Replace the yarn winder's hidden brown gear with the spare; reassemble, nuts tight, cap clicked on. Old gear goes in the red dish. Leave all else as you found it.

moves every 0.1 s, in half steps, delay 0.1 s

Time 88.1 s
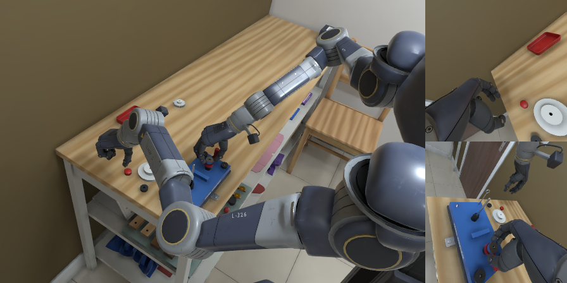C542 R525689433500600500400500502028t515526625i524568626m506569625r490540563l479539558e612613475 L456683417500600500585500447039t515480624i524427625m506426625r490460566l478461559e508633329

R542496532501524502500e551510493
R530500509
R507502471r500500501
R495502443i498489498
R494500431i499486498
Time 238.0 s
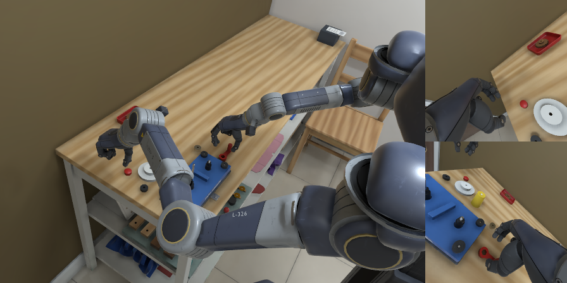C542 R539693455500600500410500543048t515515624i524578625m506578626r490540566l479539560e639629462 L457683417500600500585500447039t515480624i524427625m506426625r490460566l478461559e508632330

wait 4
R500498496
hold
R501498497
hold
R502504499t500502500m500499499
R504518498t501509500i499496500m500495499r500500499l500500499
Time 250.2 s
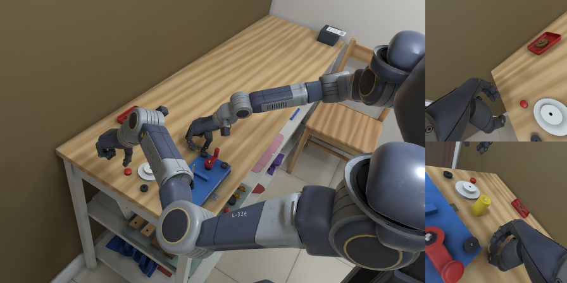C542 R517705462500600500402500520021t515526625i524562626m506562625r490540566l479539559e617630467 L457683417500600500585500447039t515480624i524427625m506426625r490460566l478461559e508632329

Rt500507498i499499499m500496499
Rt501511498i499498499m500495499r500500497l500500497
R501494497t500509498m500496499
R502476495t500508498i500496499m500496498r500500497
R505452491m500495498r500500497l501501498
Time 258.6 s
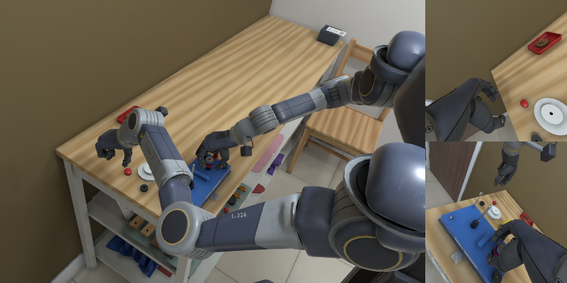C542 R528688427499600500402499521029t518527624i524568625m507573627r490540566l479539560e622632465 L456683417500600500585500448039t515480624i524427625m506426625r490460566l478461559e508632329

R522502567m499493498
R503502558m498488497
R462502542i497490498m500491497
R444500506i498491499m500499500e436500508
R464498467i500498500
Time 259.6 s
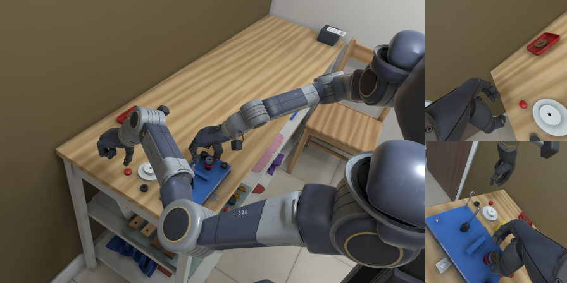C542 R522688430499600500402499521033t513520625i523568626m506568625r490540566l479539560e616631466 L457682418500600500585500447039t515480624i524427625m506426625r490460566l478461559e508632329

R522500515t503505500
Rt498501500
Rt496498500
hold
Rt498498500
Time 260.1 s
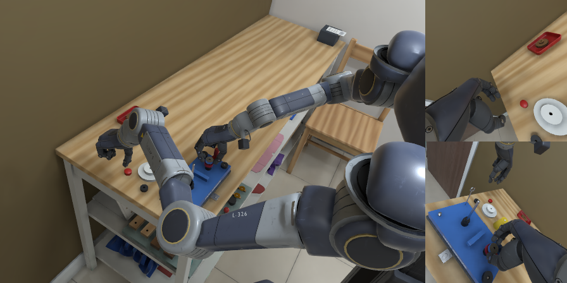C542 R525689433499600500402499522027t517527624i523568625m506568625r490540566l479539560e620630466 L457683417500600500585500447039t515480624i524427625m506426625r490460566l478461559e508632329

R504498494
R514498472e497506497
R522498456e499514492
R522500484e510502498
R518500527m500493498e522480510
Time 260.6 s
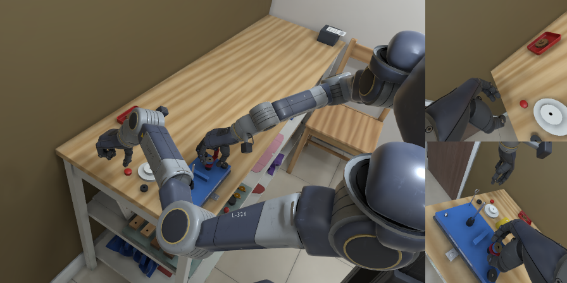C542 R528688428499600500402499521031t515525624i523568625m506575627r490540566l479539560e621631466 L457683418500600500585500447039t515480624i524427625m506426625r490460566l478461559e508633329

R518500553m499491498e529468516
R517502560m498486497
R484504550m499486496
R448502526i498489499m500496499
R451498488m500502501
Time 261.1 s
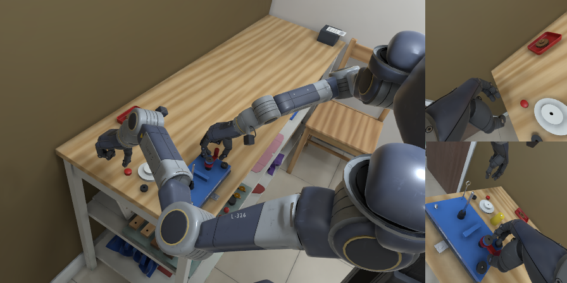C542 R526688439499600500402499521027t515525624i524569626m506564624r490540566l479539560e620626469 L457682418500600500585500447039t515480624i524427625m506426625r490460566l478461559e508632329

R475498456i500499500m500504502e459518491
R486498443i500501500m500503501e462520488
R492498436
R525496441t515507501
R555496466t516514500
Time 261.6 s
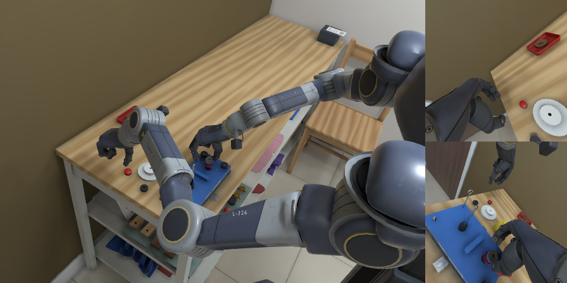C542 R521688429499600500402499521035t510519625i524568625m506568625r490540566l479539560e614631466 L457682418500600500585500447039t515480624i524427625m506426625r490460566l478461559e508632329

R550500509t504505500
R526500541t499501500
R518502562t497499500
R514502574m498494498e524460520
R482504564m497486497e484472518
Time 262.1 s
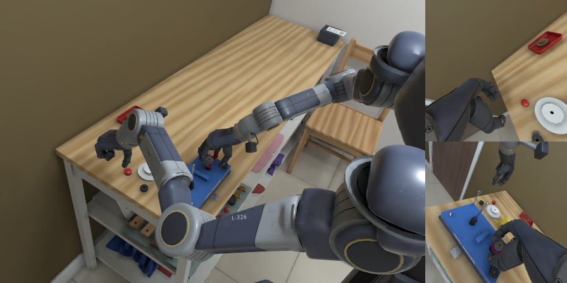C542 R528688432498600499402498520034t516526625i525571626m508578628r490540566l479539560e624625469 L456683416500600500585500448039t515480624i524427625m506426625r490460566l478461559e508632329

R452508540m499492498e446494510
R453508496m499499500e443514498
R475500456m500502500e459522489
R485496439
R489494439t507502500
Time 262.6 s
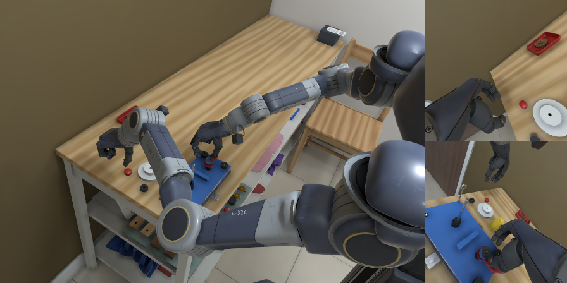C542 R521689436500600501402500522031t506522624i524568625m506567625r490540566l479539560e614628468 L457683418500600500585500447039t515480624i524427625m506426625r490460566l478461559e508632330

R513494469t515506501
R533494501496494502500t522511501
R527498517500470500500t513512499e529442531
R512500508500448500500t502503499e495410545
R503500503500462500500t496499500e485436530
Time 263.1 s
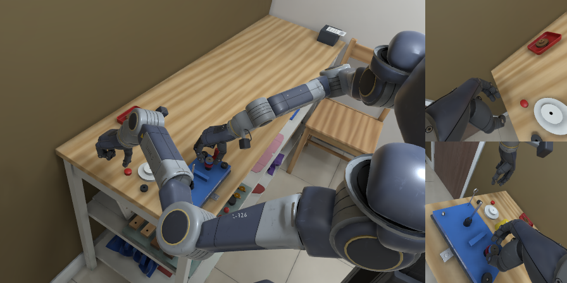C542 R525688432500600501400500505025t521528624i524568625m507568625r490540566l479539560e616618473 L457682417500600500585500448039t515480624i524427625m506426625r490460566l478461559e508632329

R501498502t494497500
hold
hold
hold
hold
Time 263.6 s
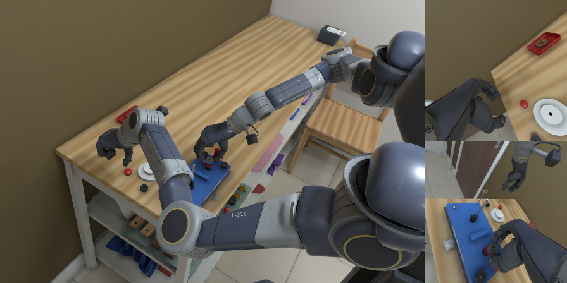C542 R525688433499600500400500494028t515525624i524568625m507568625r490540566l479539560e616615474 L457682417500600500585500447039t515480624i524427625m506426625r490460566l478461559e508632329

R501502497502500506500t500504500i500495500m500496500
R502504495504500509500
R504504494505500513500t500504500i500495500m500496500
R504502494507500517500t500499500i500494500m500496500
R502502495505500511500m500496500
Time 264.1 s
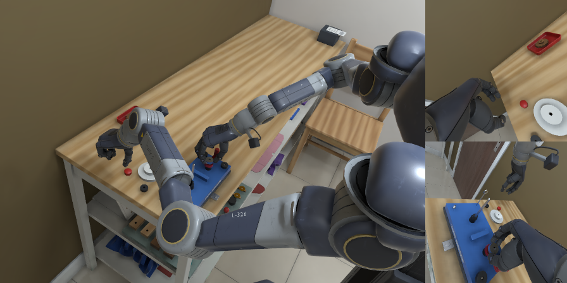C542 R525689433492600504401492494021t515528624i524563626m507564625r490540566l479539560e623622471 L457683417500600500585500447039t515480624i524427625m506426625r490460566l478461559e508632329

Rt501505499i500498499m500498499
R501500497t502516496i499494497m499494497r500500498l500500498
R501500497500502500500t503526491i498489495m499490495r500500497
R501498497498516501500t503528490i498488495m499488495l501500497
R501498497496530502500i498488496r500500497
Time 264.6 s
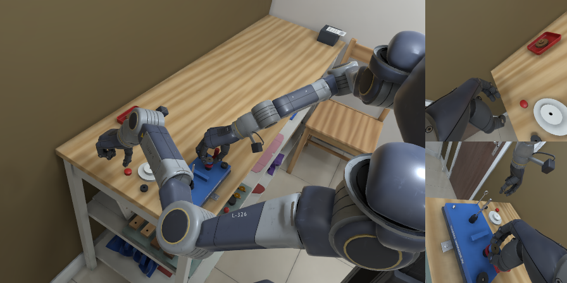C542 R525690432489599505401489496017t515530624i524560625m506563625r490540563l479539558e625626468 L457683417500600500585500447039t515480624i524427625m506426625r490460566l478461559e508632329

R501498497497536503500m500487495r500500497l501501497
R501498497497538503500m500487494
R504498498496538502500m499486494r500500497l500500498
R504498498496538502500t508526491l500500498
R502498499496538502500t510525491m499485493r499501497l500500498e494542455
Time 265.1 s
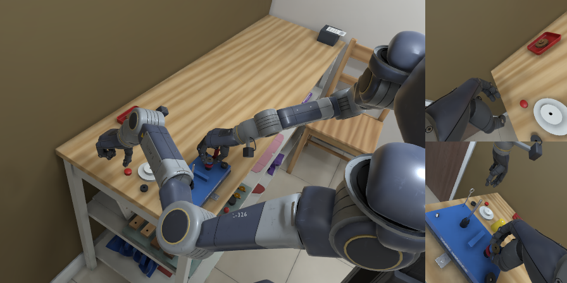C542 R525690432488599505406487531015t509531623i524558625m506564625r491540560l479540554e628643454 L457683417500600500585500447039t515480624i524427625m506426625r490460566l478461559e508632329

R502498499496538502500
R502498499496538502500t513525491l500501498
R502498499496538502500
R504498498496538502500t515525491m499484493r500501499
R504498498496536502500
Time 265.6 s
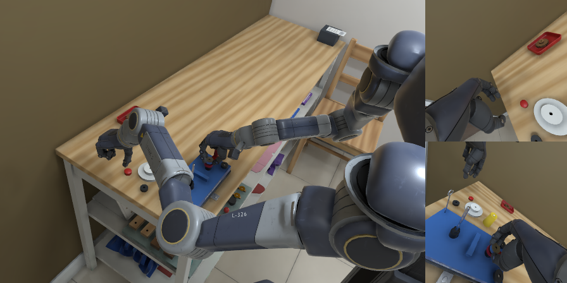C542 R525690432488599505423488562014t508532623i525558625m506564625r490541557l479541552e624653441 L457683417500600500585500447039t515480624i524427625m506426625r490460566l478461559e508632329

R504498498498522501500
Rt517525490i496489495m499483492r500502499l500501499
hold
R505500502500502500500t505523491i497487495m500479490
Rt497514495m500479491
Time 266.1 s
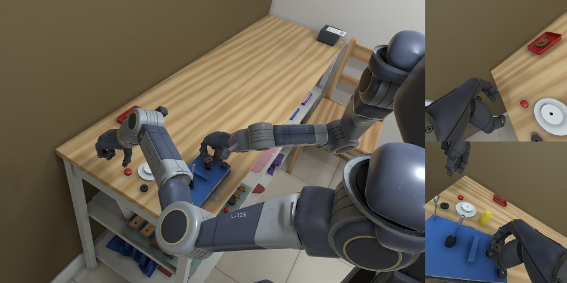C542 R524690432488599505432488572001t525544620i523556624m505564625r490543556l478542551e623655437 L456683417500600500585500447039t515480624i524427625m506426625r490460566l478461559e508632329

R506498499500500500500t493513495i498490497m500484494
R506498498
Rt493514494i498490496m501484494
hold
Rt495514494m500483493
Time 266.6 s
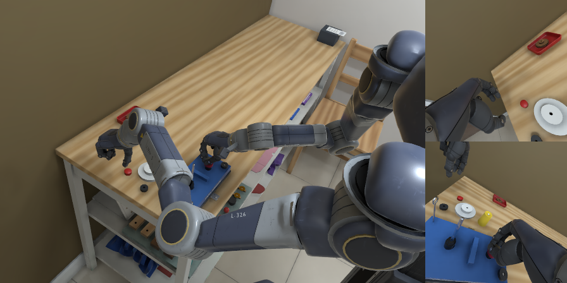C542 R524689432488599505432488573000t526545620i524555624m506563626r490543556l478542551e622656436 L456683417500600500585500447039t515480624i524427625m506426625r490460566l478461559e508632329

Rt494508496i498494497m500487494r500499501l500499501
Rt491493502i500505500m500498498r500498504l501499503
Rt489480504i500515501m501506499r500497508l501497506
Rt489478504i501516501m501508499r500499505l500498505
Rt489479502i500514500m501507499l500499503
Rt495489500i500505500m500504500r500500502l500500502
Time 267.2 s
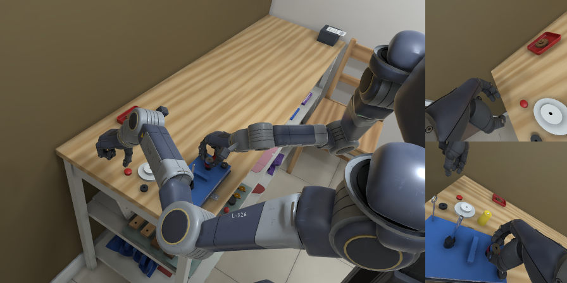C542 R525689432488599505432488573032t515523624i524571625m506571625r490541562l478539556e623655436 L457682417500600500585500447039t515480624i524427625m506426625r490460566l478461559e508632329

Rt499498500m500501500r500499503
Rt501502500l501500502
R502498499498500496500t502503500i500499500r500500502
R505496502496500491500l500500502
R502496506496500486500l500500501
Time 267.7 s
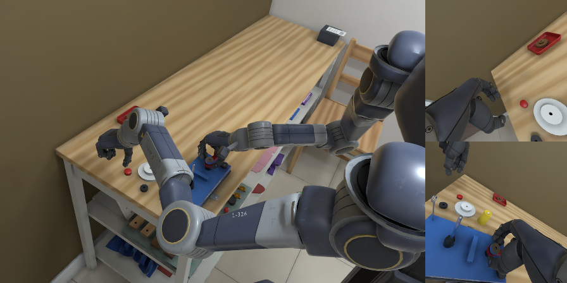C542 R525689432492600504432492573035t515522624i524572625m506572625r490540566l479539559e621656436 L457683417500600500585500447039t515480624i524427625m506426625r490460566l478461559e508632329

R501494506496498484500
R499496503497468488500
R500498500498432494500
R503498501499414498500
R504498500498412501500
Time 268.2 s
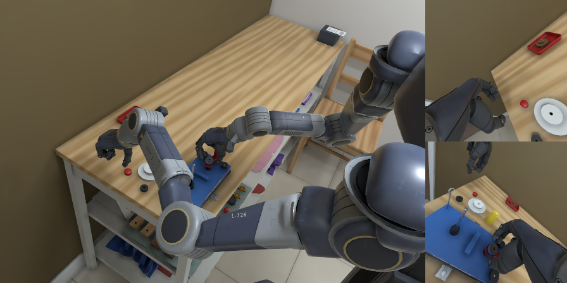C542 R525689433501600501407500538035t515522624i524572625m506572625r490540566l479539559e624649447 L457683417500600500585500447039t515480624i524427625m506426625r490460566l478461559e508632329

R504498498499440503500
hold
R501498497500496500500
hold
hold
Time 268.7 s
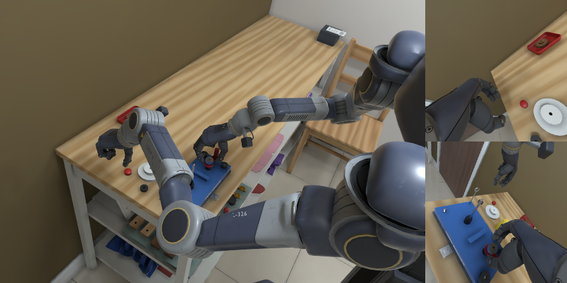C542 R525688433500600501401500512035t515522624i524572625m506572625r490540566l479539559e626642455 L457683417500600500585500447039t515480624i524427625m506426625r490460566l478461559e508632329

R503502497502500506500t500502500i500498500m500498500
R503504497505500511500t500504500i500496500m500496500
R502504495504500516500m500496500
R504504494506500515500t500504500i500496500m500496500
R502502495504500509500t500503500i500496500m500496500
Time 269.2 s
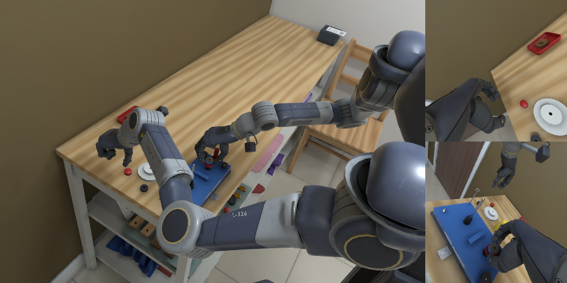C542 R525690433490599505401489512027t515526624i524567625m506568625r490540566l479539559e631644451 L457683417500600500585500447039t515480624i524427625m506426625r490460566l478461559e508632329

Rt500503500i500496500m500496500
Rt500503500i500496500m500496500
R502498499500502500500t500499500i500496500m500496500
R504498498498514501500i500496500m500495500
R503500497498528501500i500496500m500501500
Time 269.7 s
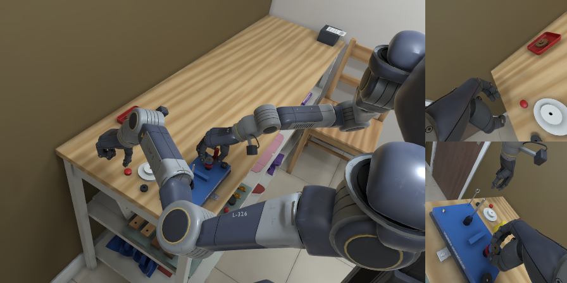C542 R525690433488599505402488516021t515526624i524562625m507563626r490540566l479539559e632646449 L457683417500600500585500447039t515480624i524427625m506426625r490460566l478461559e508632329

R505500496498532501500t500506499i500498500m500497499
R506500498496534502500t501517496i499494498m499492497r500500498l500500498
R504500498496534502500t502526491i498489495m499486494r500500497l501500497
R504500498496534502500t503526491i498487495m499484493
R502498499496534502500t504526490i497487495m499482492r500500497l501501497
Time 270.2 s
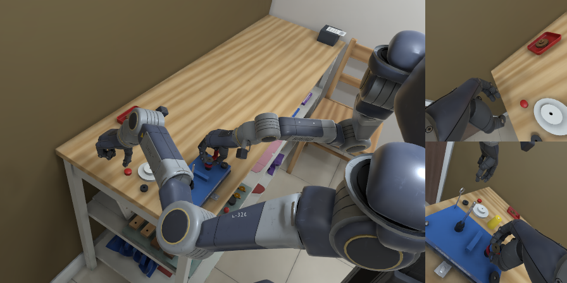C542 R525690432488599505412487546016t513531623i524560625m506565626r490540563l479539557e631655434 L457683417500600500585500447039t515480624i524427625m506426625r490460566l478461559e508632329

R502498499496532502500t506525490r500500497
R504498500498520501500l500500498
Rt510525491r500500497l500500498
hold
Rr500501497l500501498
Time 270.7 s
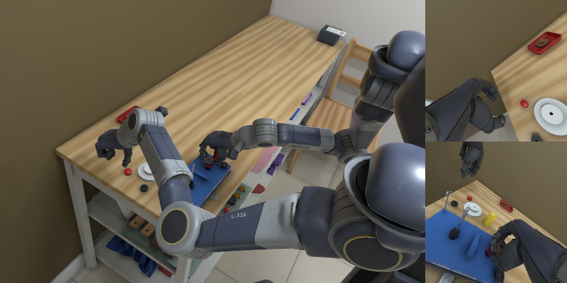C542 R525690432488599504420488559014t515533623i523559625m506565626r491540559l479540553e629657429 L456683417500600500585500447039t515480624i524427625m506426625r490460566l478461559e508632329

R504500500500500500500t505525490i498487495m499480491l500501498
Rt501523491
Rm500480491r499501499l500501499
hold
Rt500519493i498491497m501482492 Lt500502500i500498500m500498500
Rt500508498i499496499m500492498 L516506496500496500500
Rt500499500i500501500m499500500r501499500l500499500 L531518491500490500500
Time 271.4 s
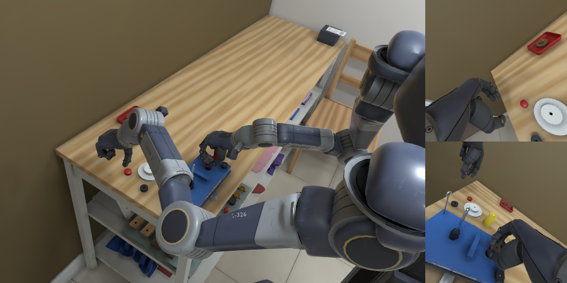C542 R525690432488599504420488559012t518534623i524557624m506565626r490542557l478541551e629657429 L457683417500600500585500448040t515481624i524426625m506425626r490460566l478461559e509633329

Rt500499500i500502500m499502500 L544530486500484500500
R504500500t500498499i500503499m499503499 L555538481500478500500
Rt500496499i500503499m499503499 L561542480500476500500
R503498503t498489500i500513500m500509499r500499502l501499502 L561544480500478500500
R508480509502498499500t498486501i499519500m501510499r499501505l501499505 L548542484500484500500
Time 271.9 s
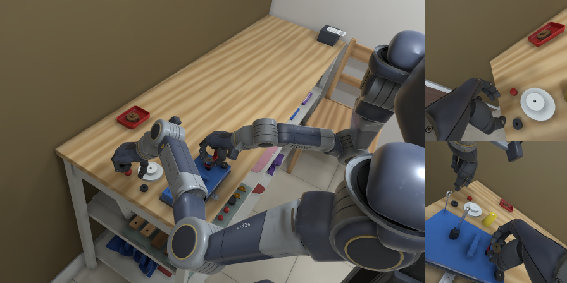C542 R525690432488599504421488560020t518530623i525562624m504569626r491541557l478540551e629657429 L471693413500600500593500464042t515482624i524425625m506424626r490460566l478461559e517643326

R516456517502496499500t498489501i499518500m502507499r499500505 L530536489500488500500
R529442531498494496500t498494501i499507501m501502500r500499504 L516522496
R543440551498490494500i500499501r500499503l500500502 L506508498
R554450566498486494500m500499500
R562462574499484494500i500498500r500500502l500500502e560454544
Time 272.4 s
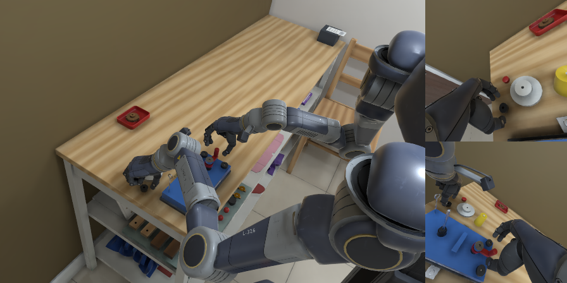C542 R533677442491600503417491554046t515517624i524578625m506577625r490540564l479539557e636652437 L476700411500600500596500471042t515482624i524425625m506424626r490460566l478461559e520645325

R565466577499484492500r500500502l500500502
R565468577497486493500
R563470571497486493500r500501501
R559472566497486493500
R544476553498488494500
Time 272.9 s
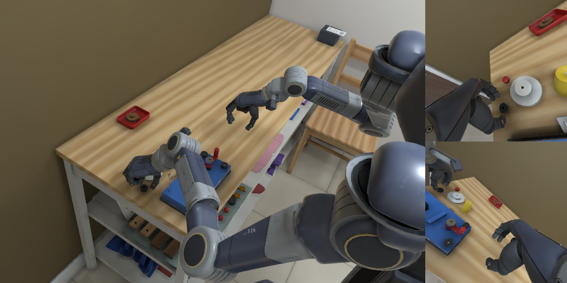C542 R551668463498600501409498542045t515517624i524577625m506577625r490540566l478539559e653636446 L476699411500600500596500471042t515482624i524425625m506424626r490460566l478461559e520645325

R531484537498492496500
R518490516
hold
R501498497
hold
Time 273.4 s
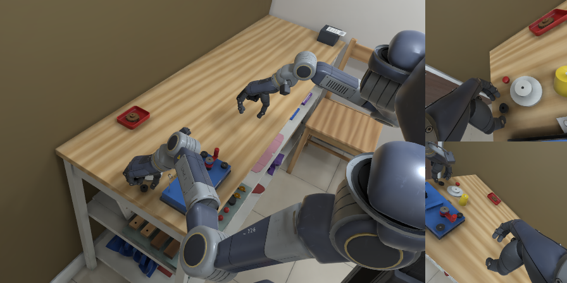C542 R557665470500600500407500537045t515517624i524577625m506577625r490540566l478539559e656632447 L476699411500600500596500471042t515482624i524425625m506424626r490460566l478461559e520645325

Lt500498501i499502500m500502500
L502508499t501495500i499503500m500503499
L502520499t500499500i500501500m500501500e498498505
L502522499498500501500e498498505
L502518499e501498506
L502512499
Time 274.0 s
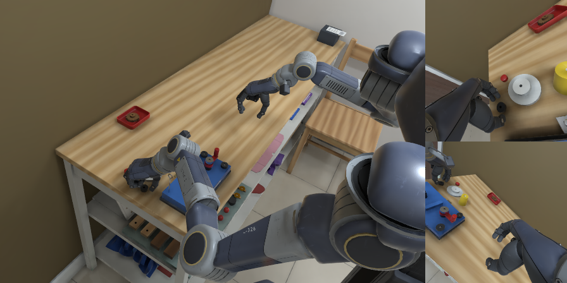C542 R557665470500600500407500537045t515517624i524577625m506577625r490540566l478539559e656632447 L476703411500600499596500471039t515480624i524426625m506426625r490460566l478461559e520645327

hold
hold
hold
Lt500496500i500505500m500505500
hold
Lt500496500i500505500m500505500
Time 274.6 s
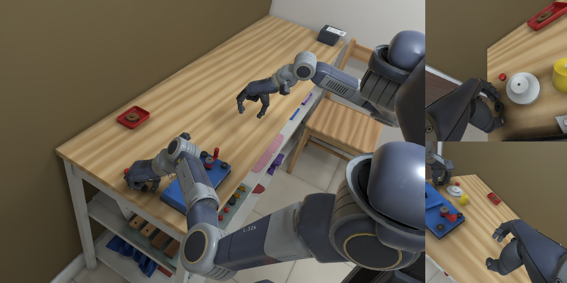C542 R557665470500600500407500537045t515517624i524577625m506577625r490540566l478539559e656632447 L476705411500600499596500471034t515478624i524430625m506429626r490460566l478461559e520645327

Lt500496500i500505500m500505500
Lt500496500i500505500m500505500
Lt500496500i500506500m500505500
Lt500496500i500506500m500505500
Lt500496500i500506500m500505500
